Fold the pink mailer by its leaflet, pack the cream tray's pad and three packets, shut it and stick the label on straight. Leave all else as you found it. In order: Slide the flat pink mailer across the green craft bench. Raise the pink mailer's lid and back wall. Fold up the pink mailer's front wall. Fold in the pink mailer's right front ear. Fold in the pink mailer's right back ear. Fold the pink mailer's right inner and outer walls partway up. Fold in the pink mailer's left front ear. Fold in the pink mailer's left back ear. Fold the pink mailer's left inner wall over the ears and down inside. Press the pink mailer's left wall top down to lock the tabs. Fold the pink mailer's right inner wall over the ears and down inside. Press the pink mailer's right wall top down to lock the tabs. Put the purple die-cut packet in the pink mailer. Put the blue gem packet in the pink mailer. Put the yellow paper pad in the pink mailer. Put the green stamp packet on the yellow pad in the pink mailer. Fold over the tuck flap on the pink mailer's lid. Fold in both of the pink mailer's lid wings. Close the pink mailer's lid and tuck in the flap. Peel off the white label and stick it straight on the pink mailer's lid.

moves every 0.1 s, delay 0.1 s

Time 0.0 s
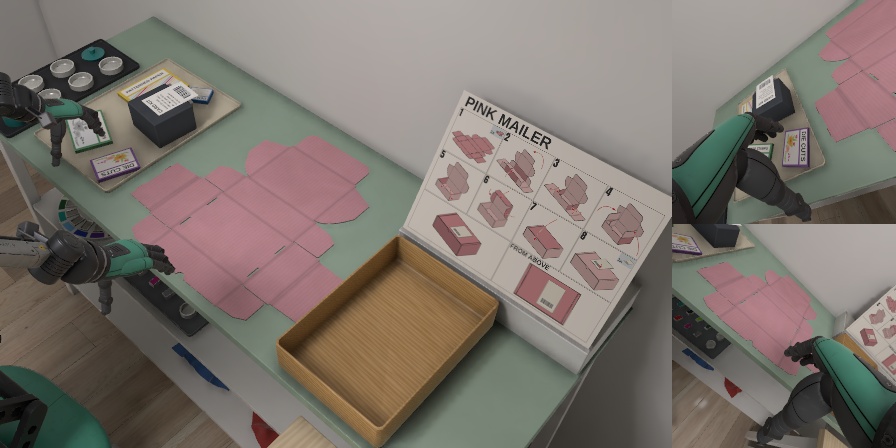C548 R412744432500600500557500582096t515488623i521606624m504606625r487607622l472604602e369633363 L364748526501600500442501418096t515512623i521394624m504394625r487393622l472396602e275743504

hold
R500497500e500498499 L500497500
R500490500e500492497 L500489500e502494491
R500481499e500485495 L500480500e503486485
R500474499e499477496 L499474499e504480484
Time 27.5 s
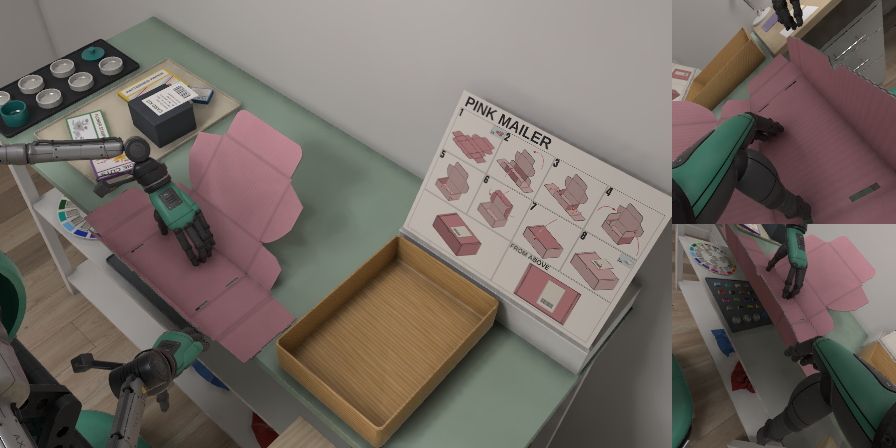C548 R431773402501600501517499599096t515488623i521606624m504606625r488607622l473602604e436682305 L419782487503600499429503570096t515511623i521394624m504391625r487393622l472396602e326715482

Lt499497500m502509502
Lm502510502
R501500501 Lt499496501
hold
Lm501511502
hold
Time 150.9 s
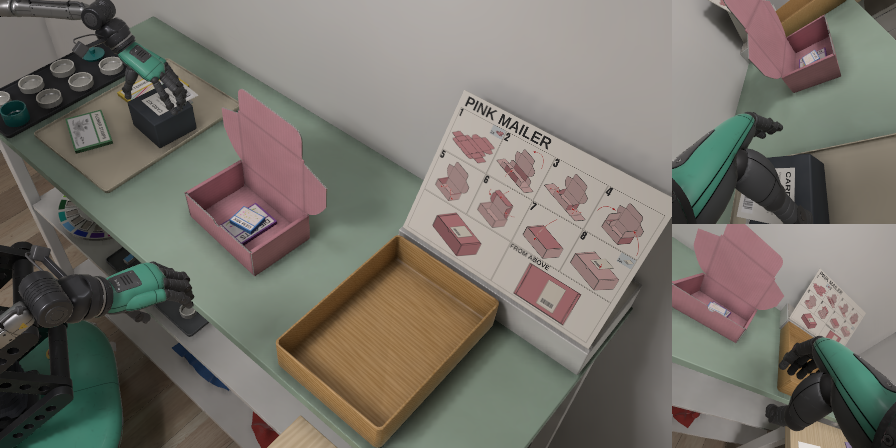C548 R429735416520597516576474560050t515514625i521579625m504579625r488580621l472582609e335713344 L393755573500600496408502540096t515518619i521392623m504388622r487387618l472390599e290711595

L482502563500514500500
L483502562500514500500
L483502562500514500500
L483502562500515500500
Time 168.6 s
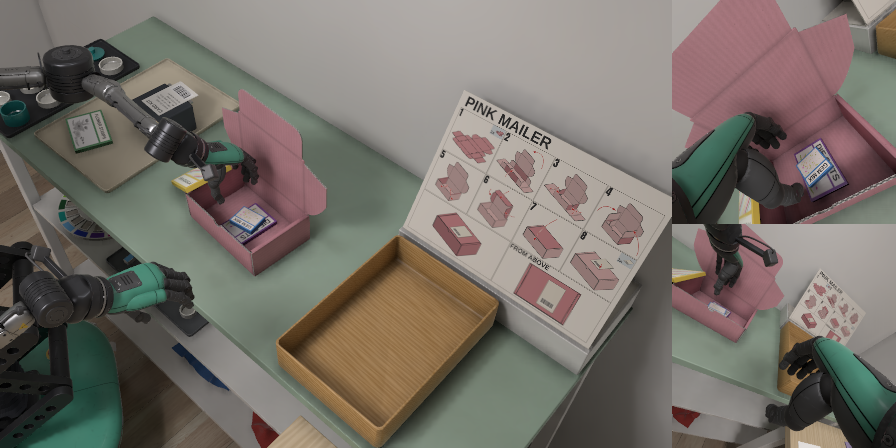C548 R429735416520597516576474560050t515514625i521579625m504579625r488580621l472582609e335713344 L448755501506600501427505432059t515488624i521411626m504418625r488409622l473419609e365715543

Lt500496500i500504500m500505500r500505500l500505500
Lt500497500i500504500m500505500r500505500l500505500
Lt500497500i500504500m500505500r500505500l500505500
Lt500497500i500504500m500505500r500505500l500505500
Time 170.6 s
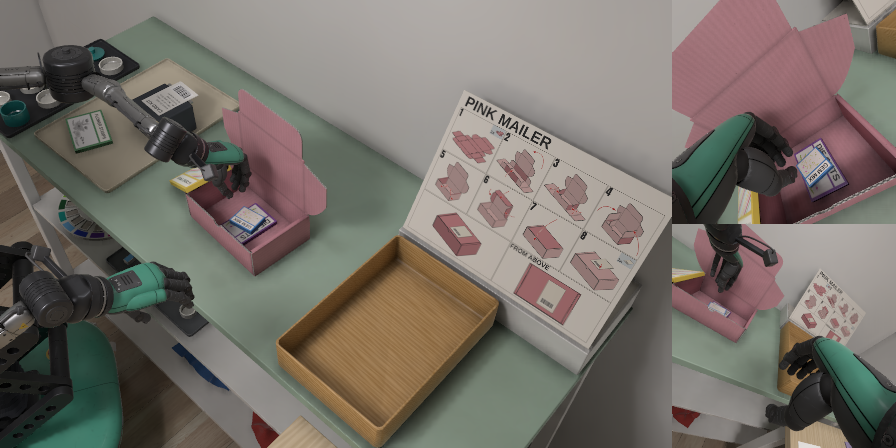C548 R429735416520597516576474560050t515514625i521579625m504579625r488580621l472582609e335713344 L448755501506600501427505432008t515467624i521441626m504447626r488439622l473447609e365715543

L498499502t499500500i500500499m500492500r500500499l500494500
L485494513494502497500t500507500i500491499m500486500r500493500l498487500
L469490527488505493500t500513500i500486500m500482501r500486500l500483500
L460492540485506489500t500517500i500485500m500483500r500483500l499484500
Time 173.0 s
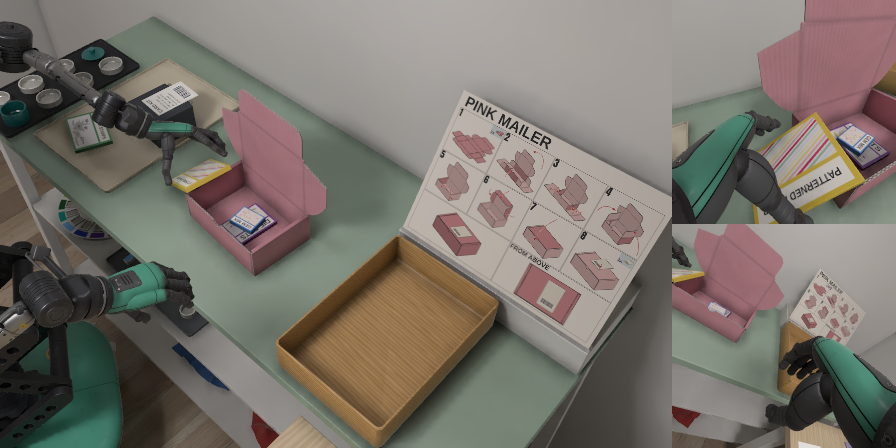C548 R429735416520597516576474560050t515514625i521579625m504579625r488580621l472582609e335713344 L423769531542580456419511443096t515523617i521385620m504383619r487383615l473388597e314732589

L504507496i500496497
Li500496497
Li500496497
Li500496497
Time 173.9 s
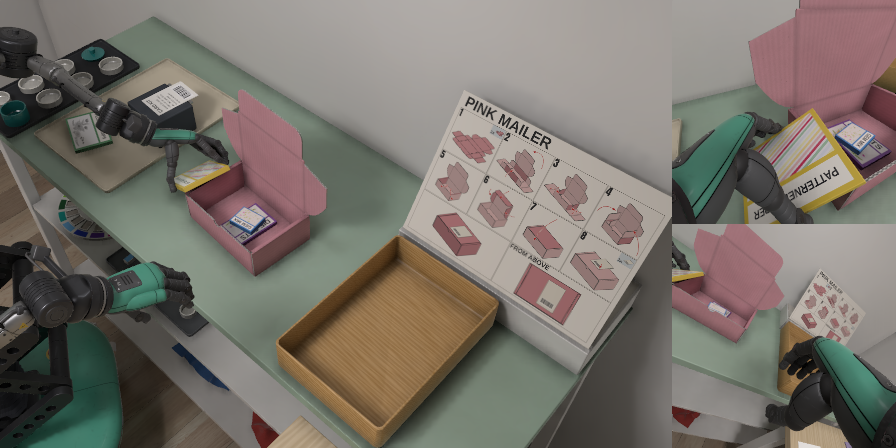C548 R429735416520597516576474560050t515514625i521579625m504579625r488580621l472582609e335713344 L425772529542579456419512443096t515523618i521395625m504388622r488386618l472401605e316734587

Lt500499500m500505503r500505503l500505502
Lm500505502r500505502l500502501
Lm500505501r500506501l500502501
Lm500505500r500505501l500504502
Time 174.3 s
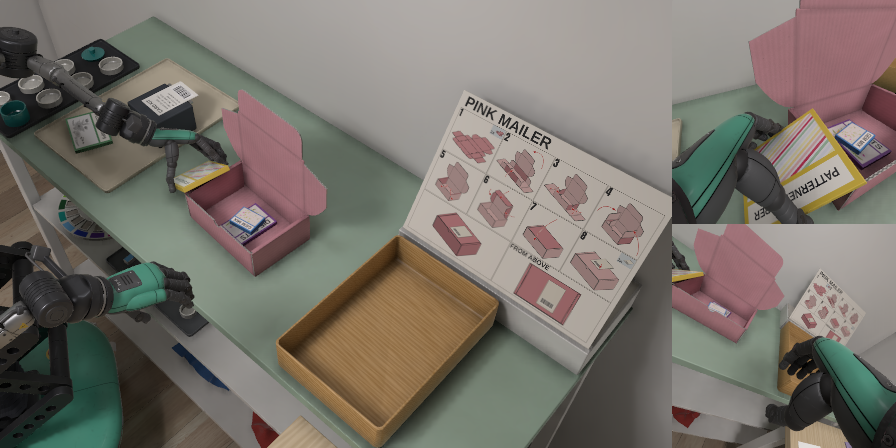C548 R429735416520597516576474560050t515514625i521579625m504579625r488580621l472582609e335713344 L425772529542580456419512443096t515523617i521395624m504394625r488393621l472404607e316734587

Lm500505500r500505500l500503501
Lm500505500r500506500l500504502
Lm500505500l500504501
Lm500505500r500506500l500509501
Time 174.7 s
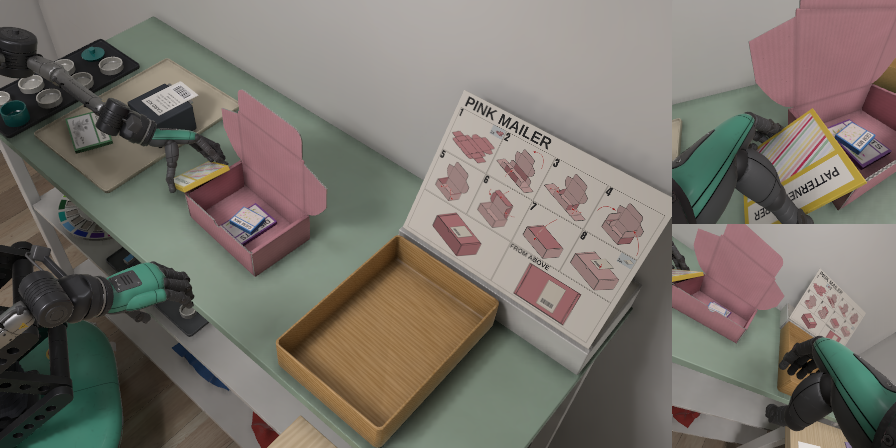C548 R429735416520597516576474560050t515514625i521579625m504579625r488580621l472582609e335713344 L425772529542580456419511443096t516523617i521395624m504400625r488400621l472409608e316734587

Lt499492503i500504501m500501500r500502500l500493497
Lt499485505i500508502m500502500r500503501
Lt498478506i500511503m500504500r500504501l500489497
L500499500501500501500t498481505m500506501r500504501l500498499
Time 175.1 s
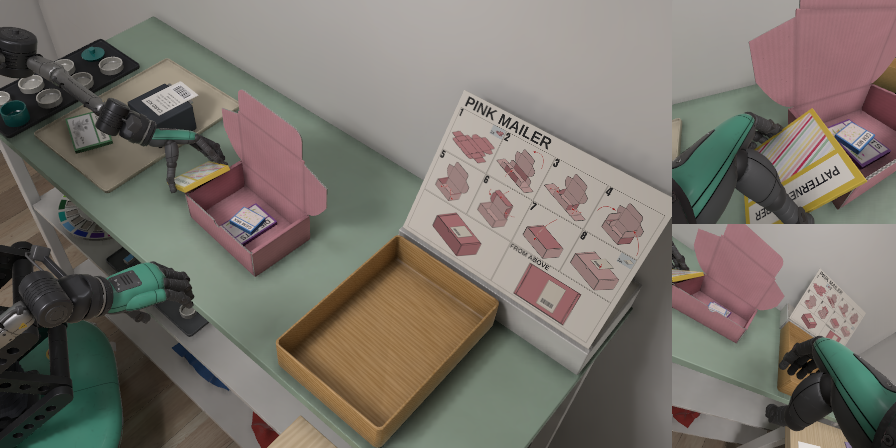C548 R429735416520597516576474560050t515514625i521579625m504579625r488580621l472582609e335713344 L424772529542579456419512443096t517519619i521395624m504399625r487400621l472402606e316734587

L501489498507498507500t497483504m500508501
L501478494513496514500t496485503e532484493
L504471488517495518500
L507472484519495520500i500514504
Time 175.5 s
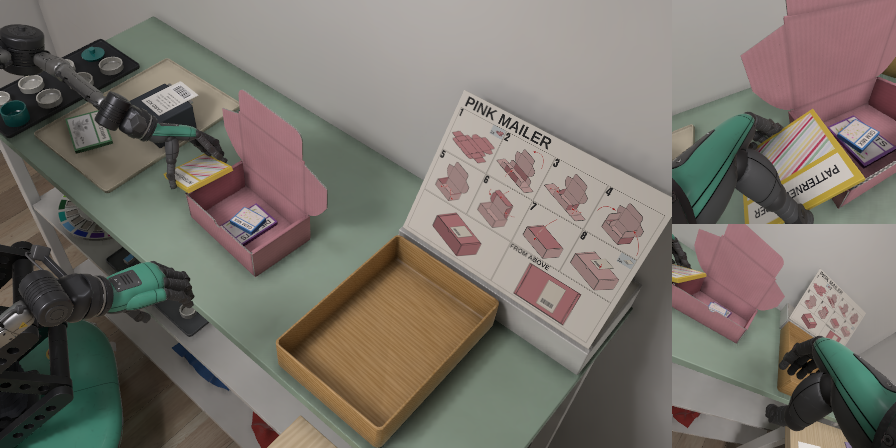C548 R429735416520597516576474560050t515514625i521579625m504579625r488580621l472582609e335713344 L425766528530591471420507440096t516518620i521395624m503398625r487399621l473406607e327729585

L514476477518495518500
L521481471516495515500
L528488466513494511500
L533492463511495508500t496486503r501506501e549485444
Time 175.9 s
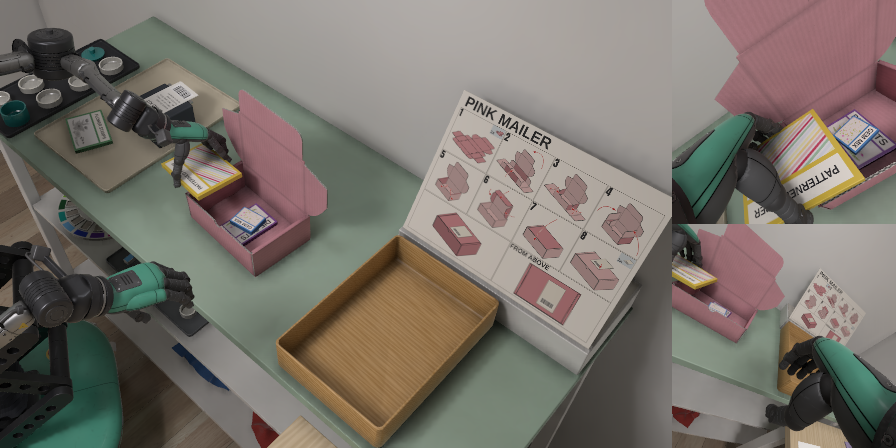C548 R429735416520597516576474560050t515514625i521579625m504579625r488580621l472582609e335713344 L430760520512599491423504436096t516518620i521395624m504398625r487399621l473406607e344725573

L536496464508496504500e539486445
L537498467505497502500e530489447
L536500470e522492451
L533501473
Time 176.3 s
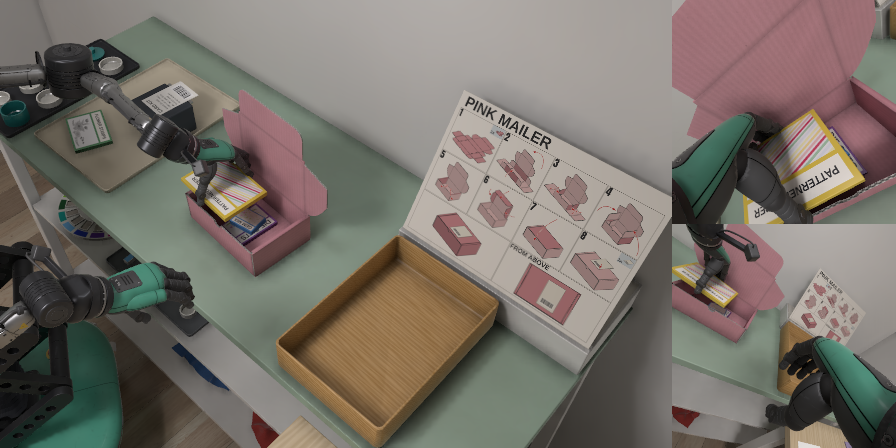C548 R429735416520597516576474560050t515514625i521579625m504579625r488580621l472582609e335713344 L445759506505600501427505432096t515518620i521395624m504398625r488399621l473406607e361720551

L522500483t496487502m501509500
L510499493
hold
hold
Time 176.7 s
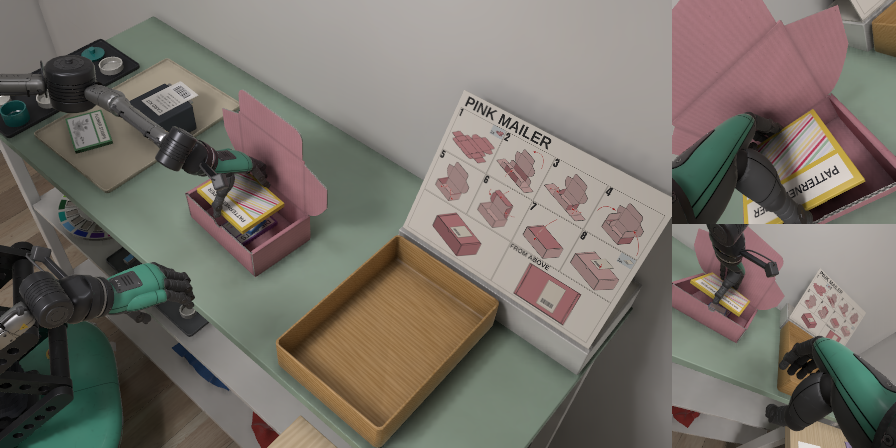C548 R429735416520597516576474560050t515514625i521579625m504579625r488580621l472582609e335713344 L452759500506600501427505432096t515518620i521395624m504398625r488398621l473406607e366718538

hold
hold
Lt497489503
L501500500
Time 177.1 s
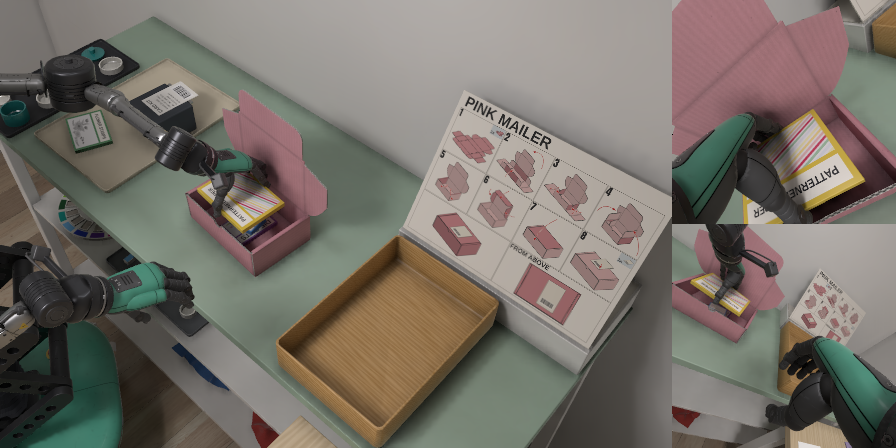C548 R429735416520597516576474560050t515514625i521579625m504579625r488580621l472582609e335713344 L452759500506600501427505432096t515518620i521395624m504398625r488398621l473406607e366718539

hold
hold
hold
L505511503
L509523505500499500500
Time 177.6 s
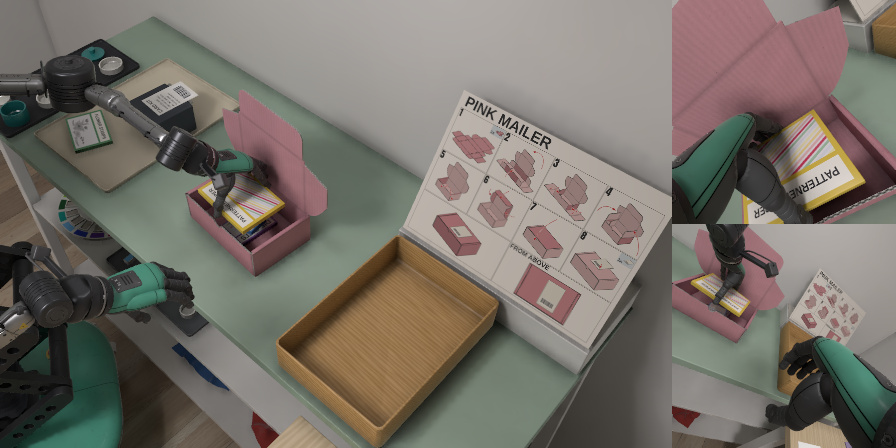C548 R429735416520597516576474560050t515514625i521579625m504579625r488580621l472582609e335713344 L453760500506600501427505432096t515519620i521396625m504399625r488399621l473406607e366718538

L508532505
L504532502
L501527501
L499520500t498488502i499513503
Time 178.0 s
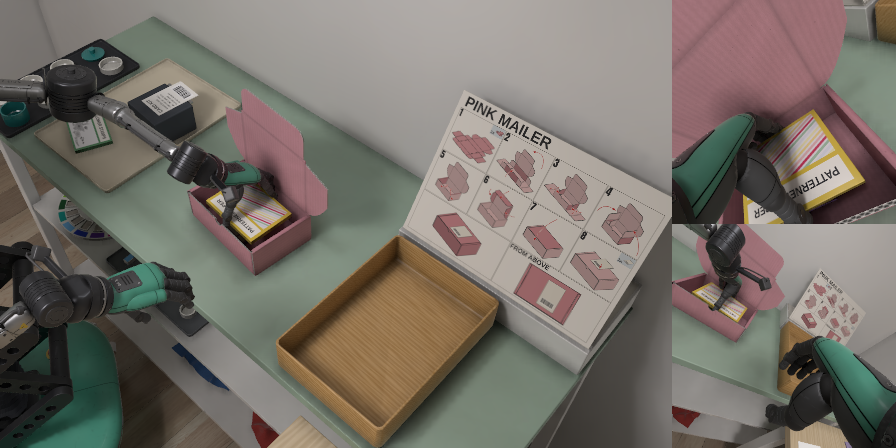C548 R429735416520597516576474560050t515514625i521579625m504579625r488580621l472582609e335713344 L456773502506600501427505432096t515519620i521396625m504399625r488399621l473405607e365724535

L497510499
L496503497t499492502i499509503m500507501r500505501l499498499
Lt499498501i500503501m500502500r500502500l500499500
Lt499502500i501500500m500499500r500499500
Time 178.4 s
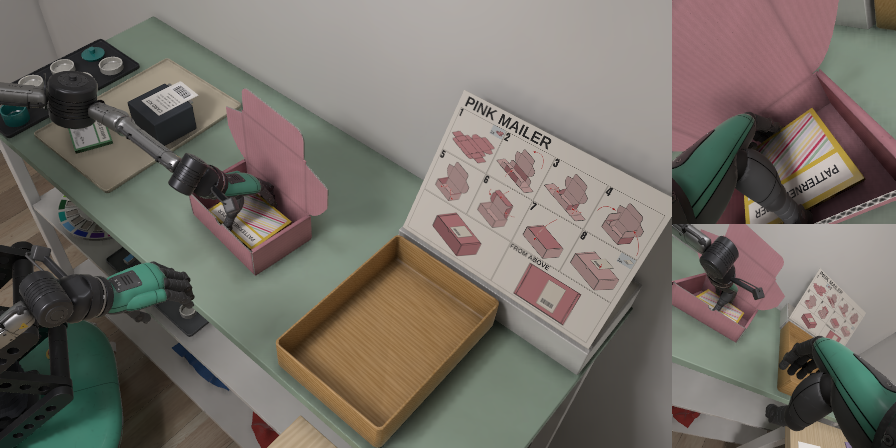C548 R429735416520597516576474560050t515514625i521579625m504579625r488580621l472582609e335713344 L455776501506600501427505432096t516519620i521395625m504398625r488399621l473406607e365726535

L499499499t498502499i501499500l500498499
Lt499502498i500498499m500498500r500498500l500498499
Lt499503498i500498499m500498500r500498500l500497499
Lt501504497i500497498m500496500r500496500
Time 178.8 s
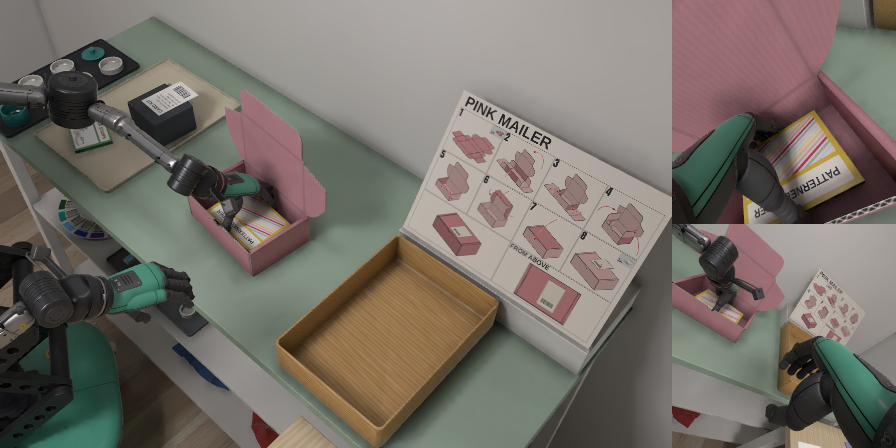C548 R429735416520597516576474560050t515514625i521579625m504579625r488580621l472582609e335713344 L455776501506600501427505432096t515521619i521395624m504397625r488397621l473404606e365726535

Lt498505497i500492497m500496500r500497500l500498499
L500496500t497505496i500491496m500495499
L499481500t496506495i500495497m500495499e502489503
L497463499t501505498i500505502m500499500r500499500l499492496e503481506
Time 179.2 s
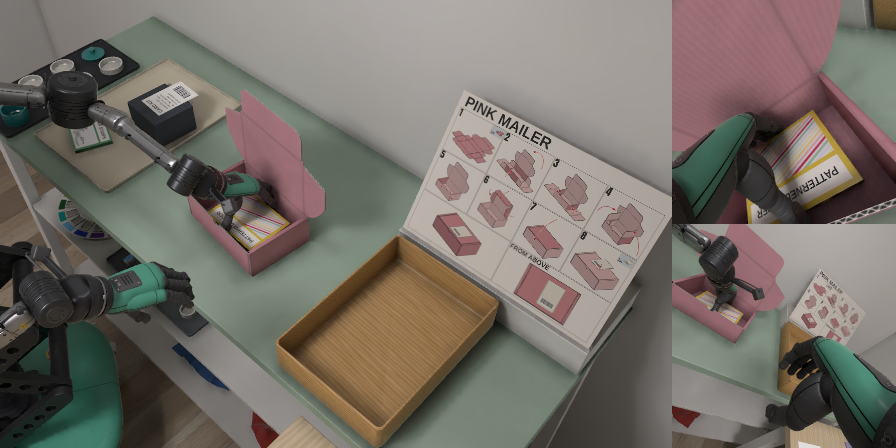C548 R429735416520597516576474560050t515514625i521579625m504579625r488580621l472582609e335713344 L455776501506600501427505432096t513521618i521391623m504396626r488393621l473403606e365726535

L491454498t503499500i500507502m500500499r500499499l499494497
L482456499500501501500t503490504i500505500m500500498r500495497l499489493
L471466508500503501500t501488505i500503500
L461479519500505501500t501491503i500500499
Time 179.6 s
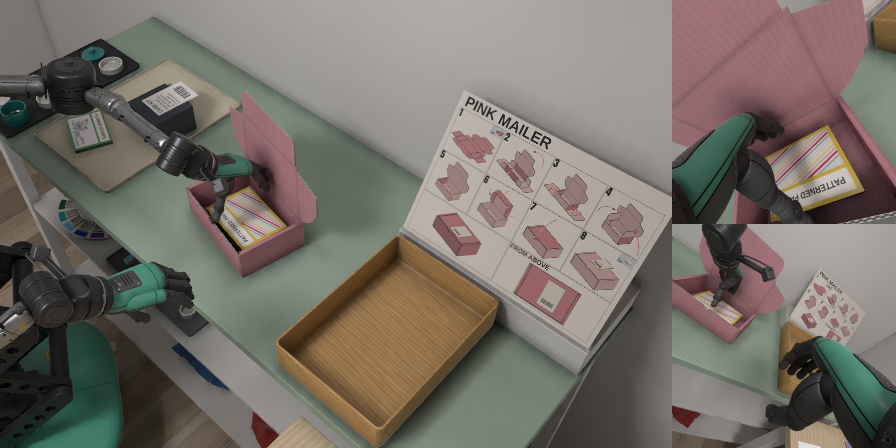C548 R429735416520597516576474560050t515514625i521579625m504579625r488580621l472582609e335713344 L451760500507600501427506432096t515521618i521398625m504395625r487392620l473396602e365719540

L454490531500507500500t500509497i500490497m500494499r500498500e476502557
L451495538500509501500i500496500m500498501r500501501l499502501e468502560
L451498542500512501500t500509496m500501502r500503502e459503561
L452499543500515502500t500495503r500505503e451503559
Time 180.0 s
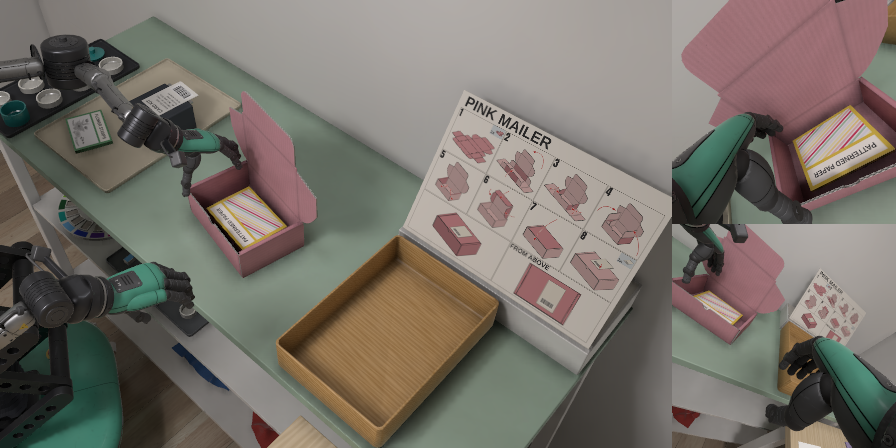C548 R429735416520597516576474560050t515514625i521579625m504579625r488580621l472582609e335713344 L431754512507600501420506441096t515522618i521392623m504391624r487388619l473396602e352719567

L452500544499518502500t500494503e442501556
L453500545499520502500e433497552
L453500546500521501500t500497502e425494545
L456500543500519501500t500497501i500501500r500501500e425491535
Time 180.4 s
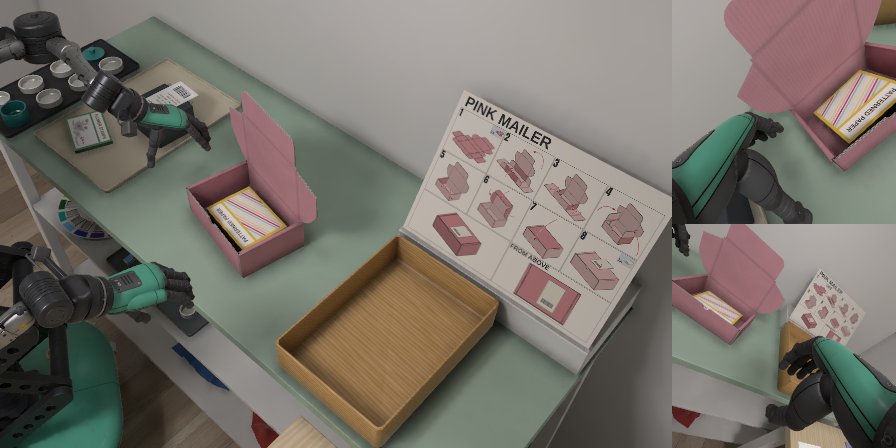C548 R429735416520597516576474560050t515514625i521579625m504579625r488580621l472582609e335713344 L412753530507600499407506463096t515517620i521395624m504394625r487393622l473399604e326718588

L471500527500512501500t500492502i500503501m500502500
L489500511t500497502i500499500m500500499
Lt500499501m500499500
Lm500499500
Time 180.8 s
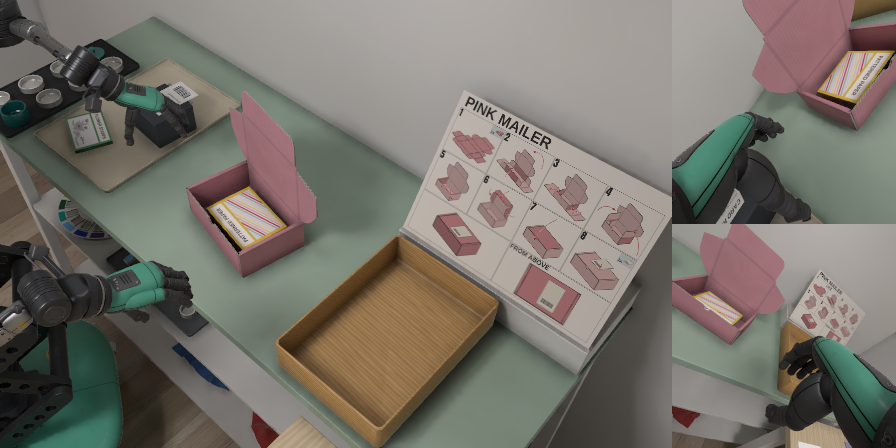C548 R429734416520597516576474560050t515514625i521579625m504579625r488580621l472582609e335712344 L402753539507600498403506477096t515511623i521396625m504395625r487394622l473399604e313716593

hold
hold
L498500501
L498500501
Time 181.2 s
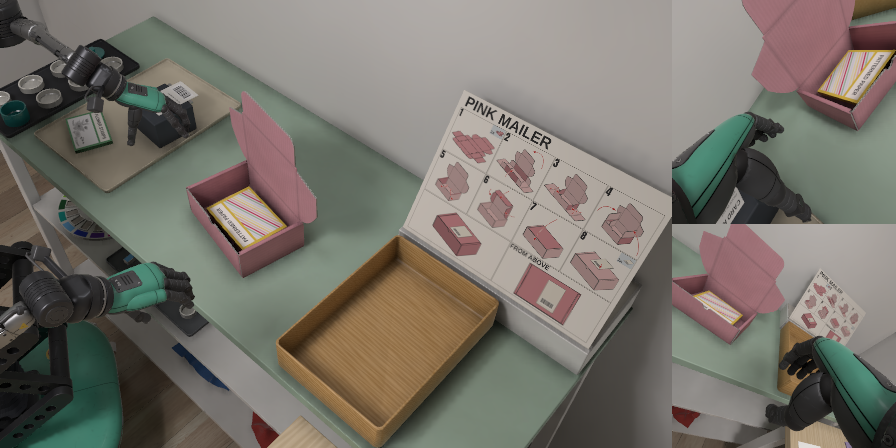C548 R429735416520597516576474560050t515514625i521579625m504579625r488580621l472582609e335712344 L403753539506600498403505477096t515512623i521396625m504394625r487393622l473399604e313716593

hold
hold
hold
B501498502
B502491507
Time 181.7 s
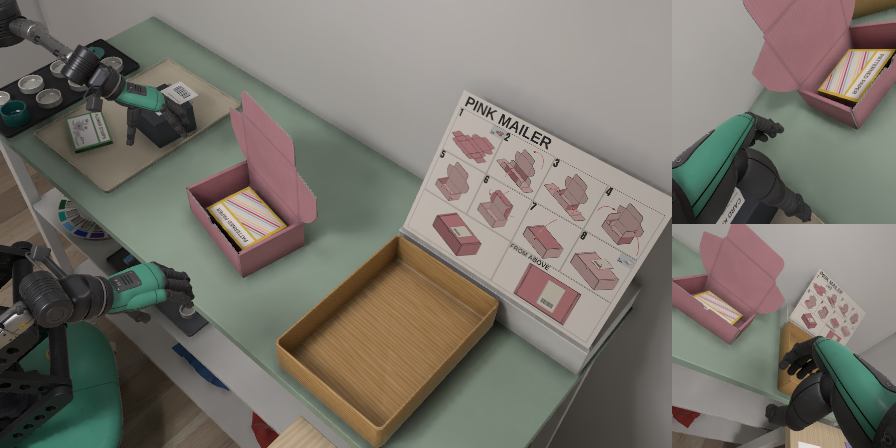C548 R429735416520597516576474560050t515514625i521579625m504579625r488580621l472582609e335713344 L402753540506600498403505477096t515512623i521396625m504394625r487393622l473399604e312716593

L501500500500501500500 B505481514
B508471522
L502499496500500500500 B511462530
B513453537
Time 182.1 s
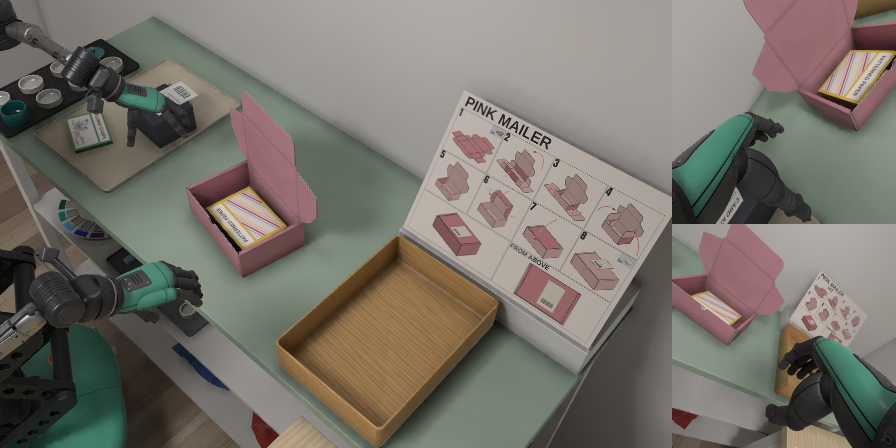C548 R434734416520597516574474563050t515514625i521579625m504579625r488580621l472582609e343712340 L403753538506600498404505474096t515512623i521396625m504394625r487393622l473399604e311716587

B516446543
B518440548
B520436551
B521432554
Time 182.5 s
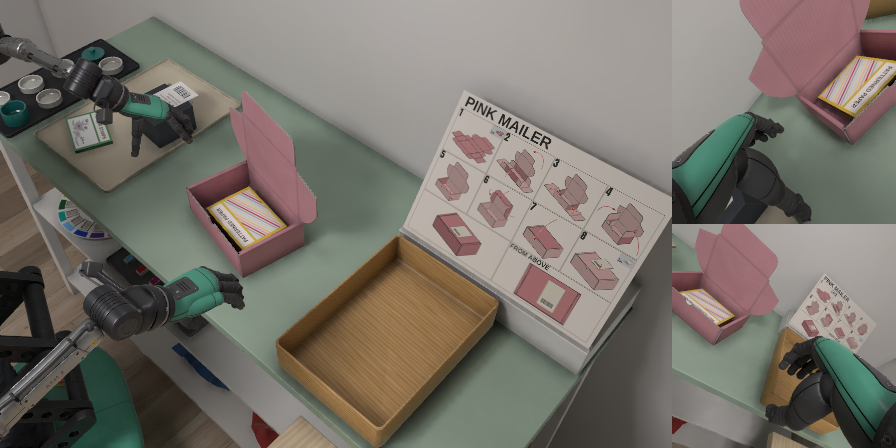C548 R452734414518597519566474571050t515514625i521579625m504579625r488580621l472582609e371712328 L407753532506600499407506462096t515512623i521396625m504394625r487393622l473399604e310716570

B522431555
B521431555
L500500501 B521433553
B520436551
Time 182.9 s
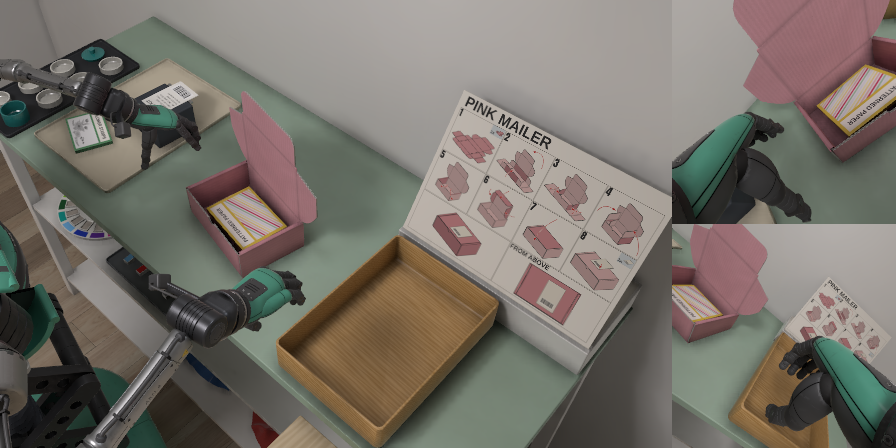C548 R476735415514597521554474580050t515514625i521579625m504579625r488580621l472582609e408712317 L413753524506600500414505449096t515512623i521396625m504394625r487393622l473399604e311716548

B518440547
B515446542
B513454537
B511463530
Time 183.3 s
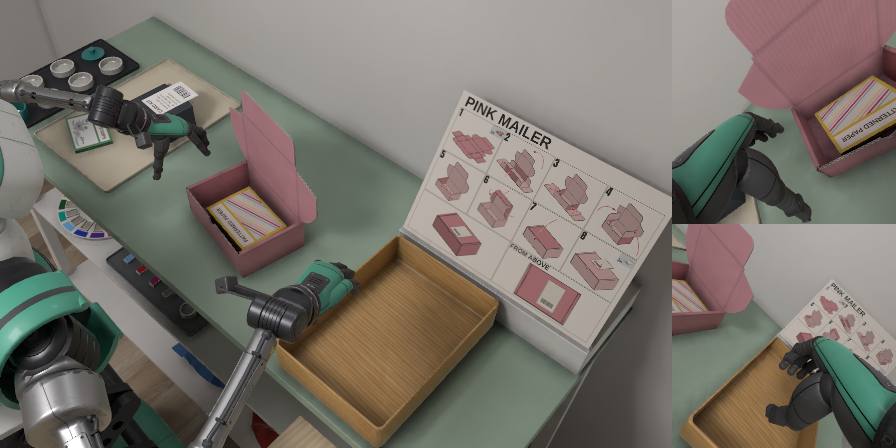C548 R497735418511597523543474587050t515514625i521579625m504579625r488580621l472582609e443713313 L419753518506600501422505438096t515512623i521396625m504394625r487393622l473399604e315716528

B508472522
B505482514
B502492507
hold
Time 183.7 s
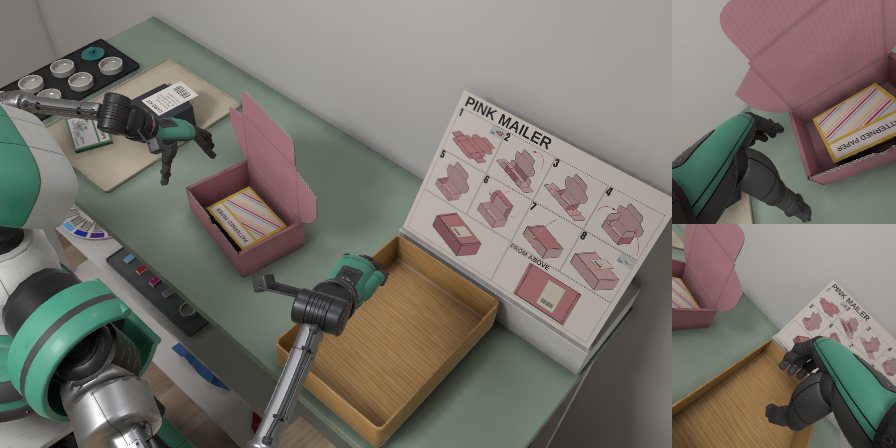C548 R507735422510597524537474589050t515514625i521579625m504579625r488580621l472582609e460712313 L423753516506600501426505432096t515512623i521396625m504394625r487393622l473399604e318716518

hold
hold
hold
hold
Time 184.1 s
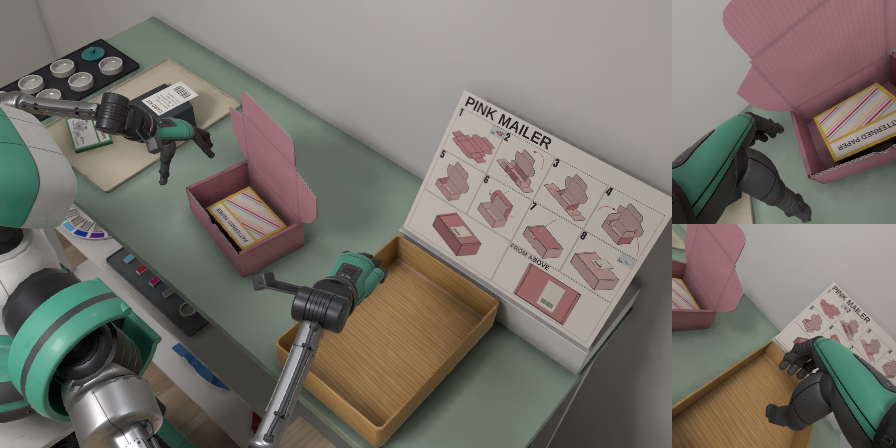C548 R506735422510597524536474590050t515514625i521579625m504579625r488580621l472582609e460712313 L422753516506600501427505432096t515512623i521396625m504394625r487393622l473399604e318716518

hold
hold
R499499500 L499499500
R500494499e498486498 L500494500e500503498
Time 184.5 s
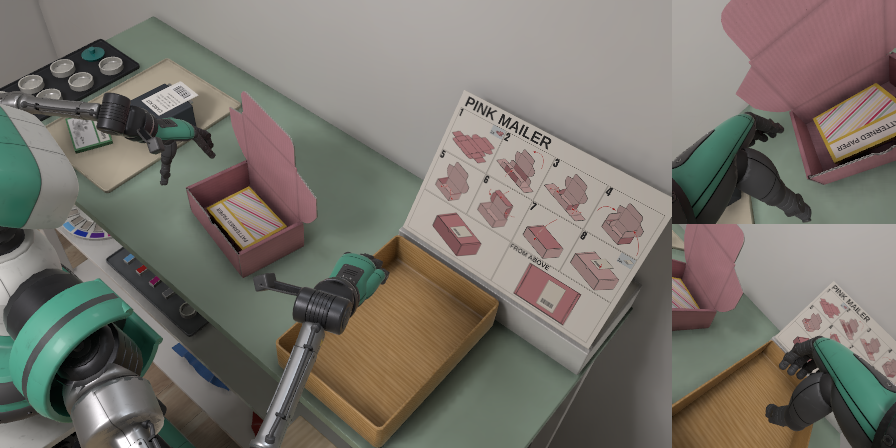C548 R506735422510597524537474589050t515514625i521579625m504579625r488580621l472582609e460713313 L422753516506600501427505432096t515512623i521396625m504394625r487393622l473399604e318716518

R500486499e497469496 L500485499e501502496
R499477499500500499500e497457496 L499477499501500499500e501497494
R499472499e498459497 L499473499e502495493
R499473499e499462498 L499474500e503493493
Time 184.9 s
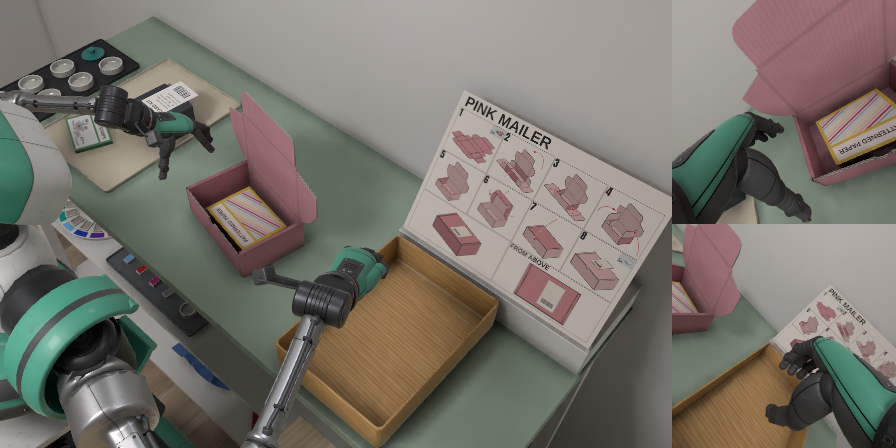C548 R506728422510597524536474589050t515514625i521579625m504579625r488580621l472582609e459698312 L422746516507600502427506432096t515512623i521396625m504394625r487393622l473399604e318716516

R500477500e499467498 L500478500e502490493
R501482500e499470499 L501482500e502489493
R501481500e500470499 L501481500e502489493
R500479500e500469499 L500479500e503490493
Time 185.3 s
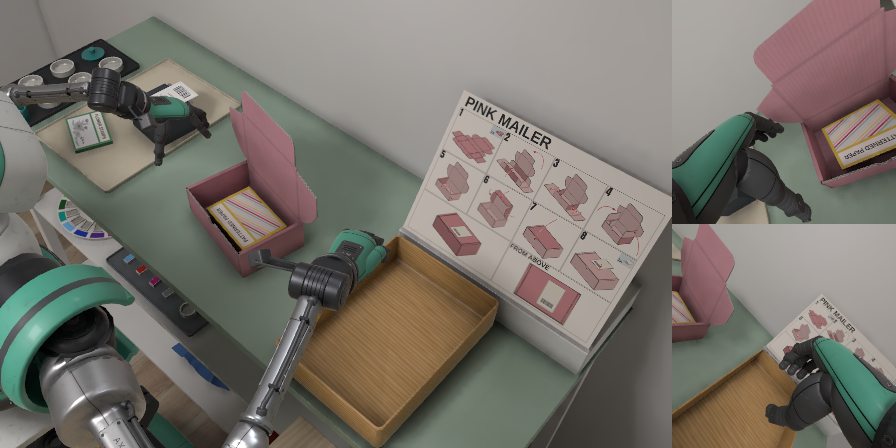C548 R506719422510597524536474589050t515514625i521579625m504579625r488580621l472582609e459688311 L422738516507600502427506432096t515512623i521396625m504394625r487393622l473399604e319713514

R500480500e500470500 L499480500e503491493
R500484500e500471500 L500484500499500501500e503495492
R501491501e500473500 Le503499491
R501497501e501483502
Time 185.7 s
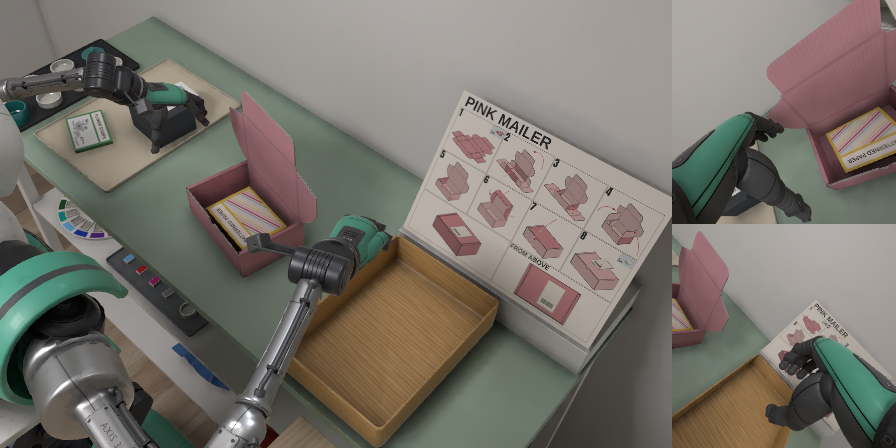C548 R506712422510597524536474589050t515514625i521579625m504579625r488580621l472582609e459676311 L422730516507600501427506432096t515512623i521396625m504394625r487393622l473399604e320709511

hold
hold
R500498500500500500500
hold
